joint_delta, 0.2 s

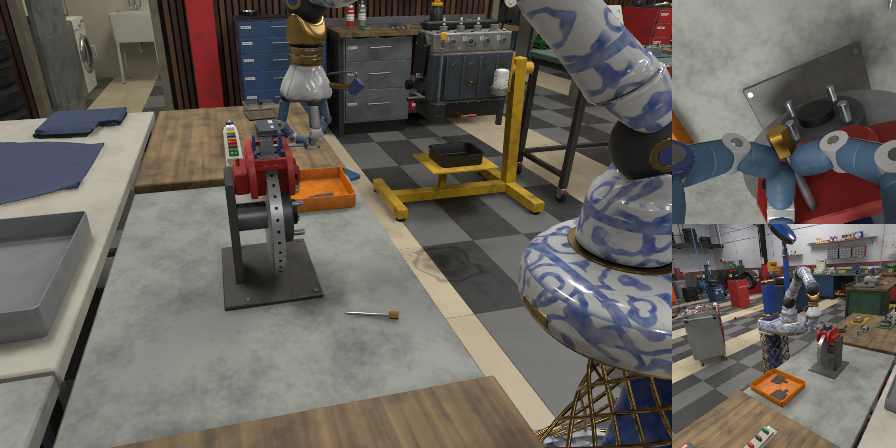R joints 23 37 -24 75 16 70 -84, 496 -330 1027, 4 0 -100, 80 59 3, 4, tips 0 -12 131, 12 7 132, -5 0 131. Torso joints 539. Base. Camera 654 540 1318, -21 -86 -46, -97 24 -1

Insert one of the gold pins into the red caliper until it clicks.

R506475508543517454482496t500502499i497498498m503501498 B500500500
